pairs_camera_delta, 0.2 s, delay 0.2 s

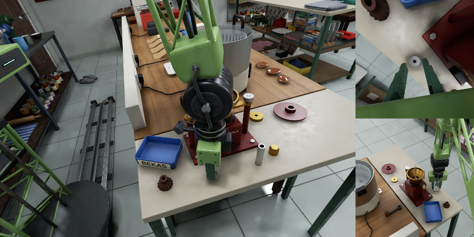R 91 137 499, 13 77 62, 23 -63 74, 36. Base. Camera 461, -13 -77 -62

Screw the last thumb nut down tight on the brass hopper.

position x=+3 y=+22 z=+18 | base forward=+0 left=+0 turn_left=+0.0
